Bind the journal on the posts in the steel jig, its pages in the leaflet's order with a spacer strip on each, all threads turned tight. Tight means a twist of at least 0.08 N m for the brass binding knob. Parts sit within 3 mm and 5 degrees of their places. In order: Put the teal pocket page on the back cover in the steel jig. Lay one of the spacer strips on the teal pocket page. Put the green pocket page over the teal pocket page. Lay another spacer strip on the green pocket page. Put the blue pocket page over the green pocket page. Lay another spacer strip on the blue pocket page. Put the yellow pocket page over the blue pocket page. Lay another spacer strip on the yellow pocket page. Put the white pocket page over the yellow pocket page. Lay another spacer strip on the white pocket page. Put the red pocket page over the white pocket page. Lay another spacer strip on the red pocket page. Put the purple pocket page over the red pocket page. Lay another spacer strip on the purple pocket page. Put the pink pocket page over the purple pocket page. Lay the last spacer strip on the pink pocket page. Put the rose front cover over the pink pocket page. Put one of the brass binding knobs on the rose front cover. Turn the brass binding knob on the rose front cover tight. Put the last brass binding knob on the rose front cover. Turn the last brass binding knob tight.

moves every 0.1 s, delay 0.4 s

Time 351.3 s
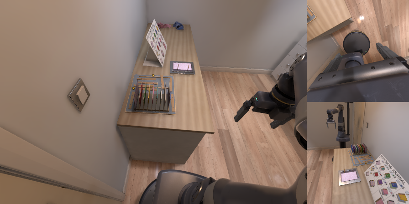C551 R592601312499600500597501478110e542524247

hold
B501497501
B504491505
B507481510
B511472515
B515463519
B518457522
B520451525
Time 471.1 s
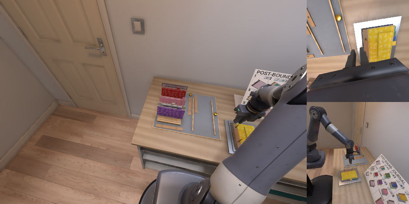C551 R613652344494599508600506500015e577538290

R470491510508484505500
R470491510508483505500
R470491509508483505500
R470491509508483504500
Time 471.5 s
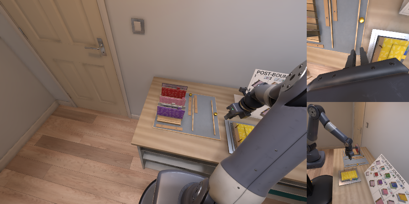C551 R600649349484597516596512526015e573535288

R471491509507483504500
R470491509507483505500
R471491509508484505500
R471491509508484505500
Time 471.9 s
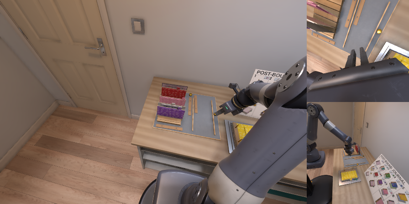C551 R587645353472594522585513551015e569534287

R470490509508483505500
R469491509507483505500
R469492508507483505500
R468493509508483505500
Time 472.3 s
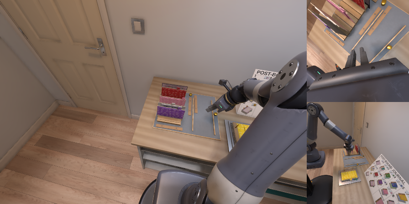C551 R574641358460589524568511572015e566533288

R465495510508483505500
R463498510507484505500
R461503511506486504500
R463507511506489503500
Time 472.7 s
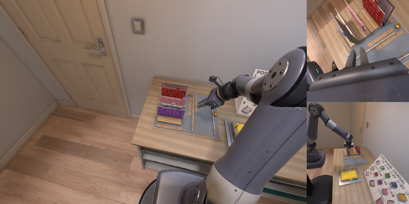C551 R560637362448583521546506589015e564534291

R471508508504492503500
R481506505503495502500
R491502502502497501500
hold
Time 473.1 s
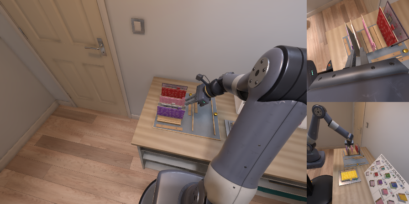C551 R543639367439578517526499597015e560536297

hold
hold
hold
hold
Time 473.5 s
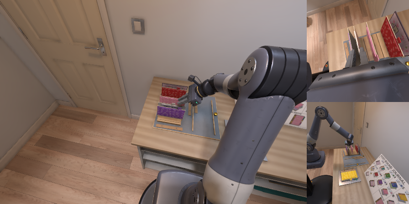C551 R538640368437576516520497598015e559538299

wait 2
R500507500499500500500
R501515501
R501521501499501500500
R501522500
R500519499
R500514499
R500508499
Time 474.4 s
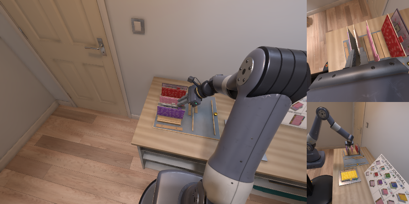C551 R538645369437576515521498598015e560540303

R501504499
hold
hold
R500499499500500500485
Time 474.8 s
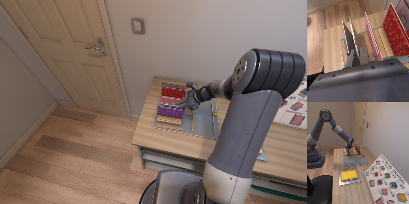C551 R538652369437576515521498598015e561543307

hold
hold
hold
hold
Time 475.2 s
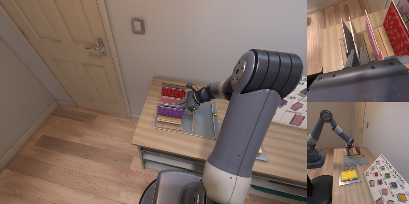C551 R538653369437576515522498598015e561543307

hold
R500498500
R500496501499500500500
R501492501
R501489500
R500484499
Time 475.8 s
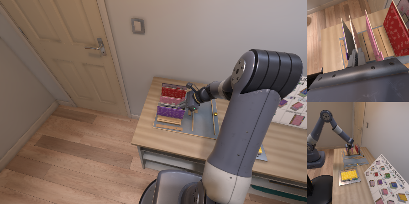C551 R538653369437576515521498598005e561543307

R501479499
R504469498
R507460497500500501500
R509453496
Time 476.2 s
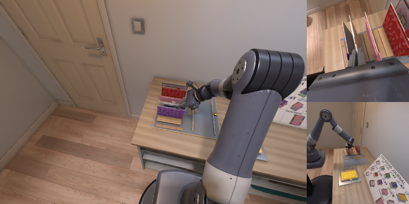C551 R538650369437577514521500598005e561542305

R511450496
R514450495499501501500
R518454493498503503500
R524469488496507507500
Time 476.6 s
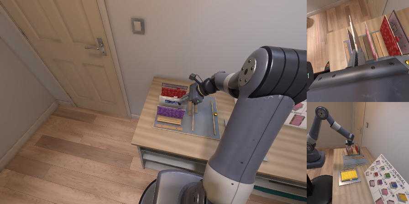C551 R540637369437576514521499598005e560537298

R529487484493510511500
R531499484492511512500
R530505484492511512500
R530507484492512512500
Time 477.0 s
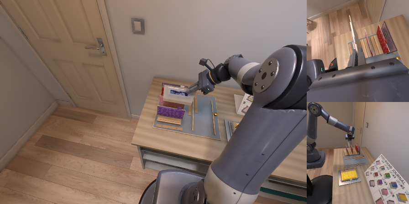C551 R547614366435575515525502597005e560531286

R529507484493512512500
R529507484493511511500
R529507484493511511500
R529506485493511512500
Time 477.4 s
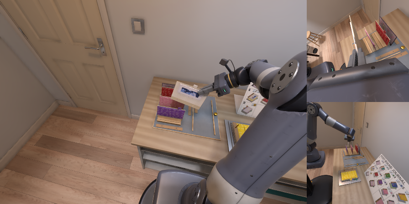C551 R560614359425564519539519590005e568533286

R529506485492511512500
R530507485492512511500
R529507485493512511500
R530508484493511512500
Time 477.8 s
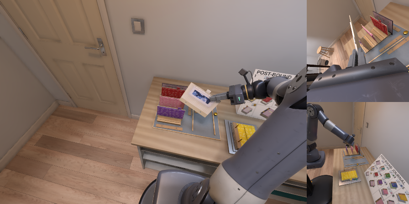C551 R573617353419552527549536579005e578536286

R530508485493511511500
R530508486492512511500
R530509485492511512500
R531510485493511512500
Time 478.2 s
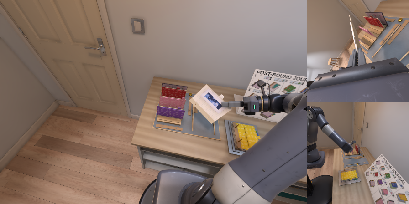C551 R587620346416541536554554564005e588541285

R531511485493512512500
R530511486493512511500
R531512485492512511500
R530513486492511511500
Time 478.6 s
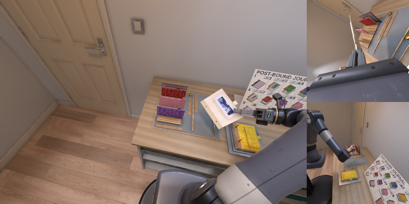C551 R601624340417531546553571547005e600547282

R531515485493512512500
R532517485493512512500
R532518485493512512500
R531518486493512511500
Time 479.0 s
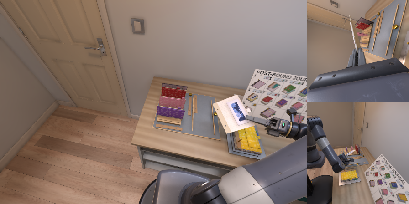C551 R614630334422523558546584530005e610554278

R530518486492512511500
R528517487493511510500
R524515489494509509500
R518511492496507507500
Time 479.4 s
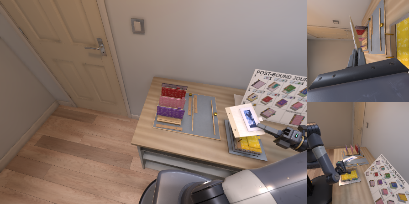C551 R627636328428516568535592515005e617561273

R511507495498505504500
R505504497
hold
R499499500499500500500
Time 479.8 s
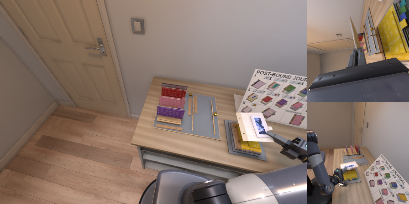C551 R640644323438514577521598500005e624570267

hold
R499499500
hold
hold
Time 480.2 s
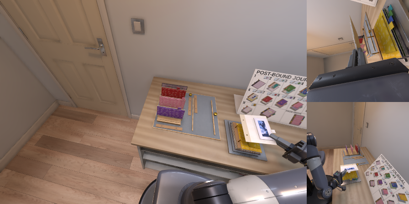C551 R643646321441513580517598497005e626572266

hold
R499499501
hold
hold
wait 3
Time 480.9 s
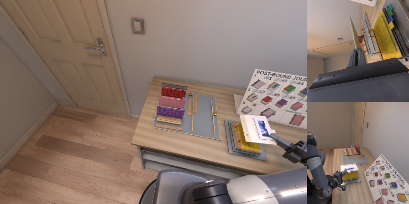C551 R643646321441514579517598496005e626572266

hold
R499509499501500500500
R499519499502499501500
R499522499
R499519500500500500500
R499514500
R499510500
R499507500
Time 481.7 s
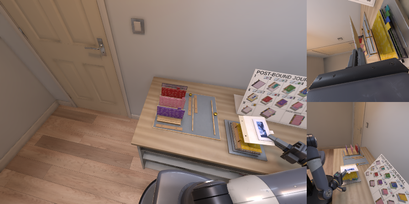C551 R643651321440511579516599498005e629578266

R499506500
R499505500
R499505500
hold
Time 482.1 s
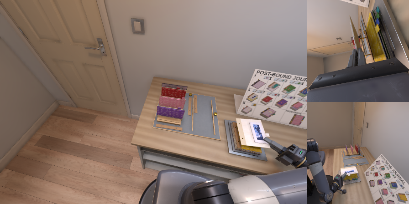C551 R643657321440512579516599497005e630581267

hold
hold
R500508500
R500516500
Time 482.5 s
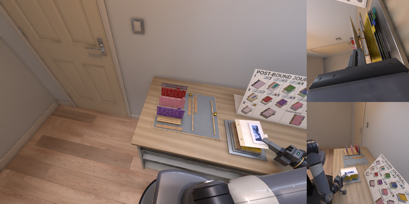C551 R643660321440512579516599497005e631583267

R499516500
R499510500
hold
hold
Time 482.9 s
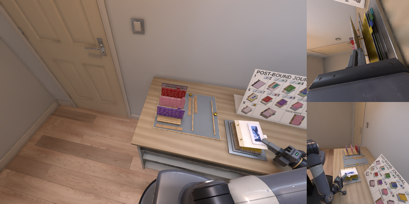C551 R643662321440512579516599497005e631584267

hold
R499500500500500500511
hold
hold
